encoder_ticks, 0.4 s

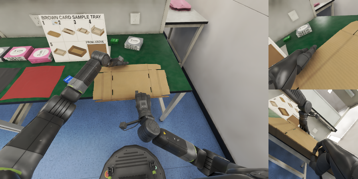R joints 15 23 -54 127 -46 -71 61, 439 -66 20, 61 0 -79, 79 0 61, 0, tips 19 40 105, 20 54 107, 6 45 63, -10 43 56, -22 42 51. L joints 65 10 -45 59 45 -60 19, 678 27 8, -8 -24 -97, -95 30 0, 0, tips 65 -96 80, 23 -80 105, 5 -84 112, -13 -78 106, -32 -68 91. Torso joints 187. Base. Head -6 46. Camera 149 -8 529, 57 -7 -82, -10 -99 2
2213,2306,1431,3493,1525,1242,2746,0,19,40,105,20,54,107,6,45,63,-10,43,56,-22,42,51,2789,2159,1532,2723,2557,1363,2260,0,65,-96,80,23,-80,105,5,-84,112,-13,-78,106,-32,-68,91,187,0,0,2048,1982,2570

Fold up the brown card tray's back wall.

2214,2306,1432,3492,1526,1242,2746,0,22,50,100,21,43,100,7,45,63,-10,44,56,-21,42,51,2773,2174,1530,2768,2549,1345,2282,0,65,-96,79,23,-80,105,5,-85,112,-13,-78,106,-32,-68,91,187,0,0,2048,1981,2570
